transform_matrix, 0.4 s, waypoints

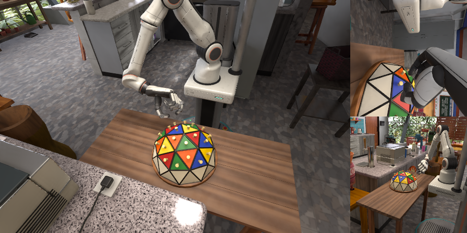R 418 -85 152, 53 56 -64, -61 77 17, 13, tips 24 42 154, 24 91 156, 9 62 105, -14 58 92, -30 55 83. Base. Camera 1008 186 789, -65 -29 -70, -36 93 -4
matrix: -0.587 -0.613 0.529 0.418 -0.304 0.772 0.558 -0.085 -0.751 0.167 -0.639 0.152; gripper: 0.013; thumb: 0.024 0.042 0.154; index: 0.024 0.091 0.156; middle: 0.009 0.062 0.105; ring: -0.014 0.058 0.092; little: -0.030 0.055 0.083
base: 0.000 0.000 0.000

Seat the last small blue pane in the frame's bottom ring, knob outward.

matrix: -0.589 -0.615 0.525 0.400 -0.304 0.770 0.561 -0.099 -0.749 0.171 -0.640 0.214; middle: 0.009 0.062 0.104; ring: -0.014 0.057 0.094; little: -0.030 0.055 0.084
